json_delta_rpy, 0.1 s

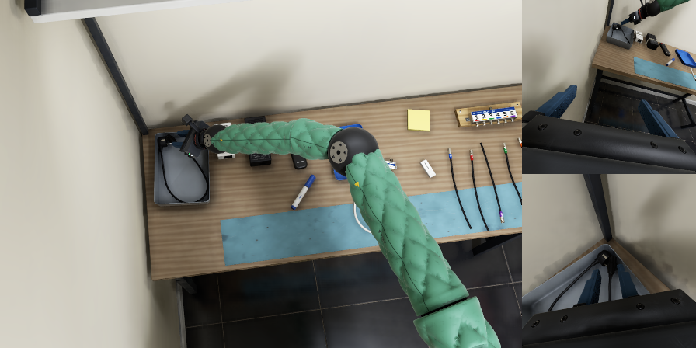R 1043 -525 79, 73 10 -68, 15 -99 1, 30. L 644 70 188, 50 -68 -54, -79 -62 4, 110. Camera 483 -73 1696, 16 -28 -95, -86 -50 1

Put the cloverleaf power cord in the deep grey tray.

{"right": {"position": {"x": -16.8, "y": -2.6, "z": 9.9}, "rotation": {"roll": 0.1, "pitch": -0.3, "yaw": -2.6}, "grip": 0.29}, "left": {"position": {"x": 0.0, "y": -0.2, "z": 0.0}}}
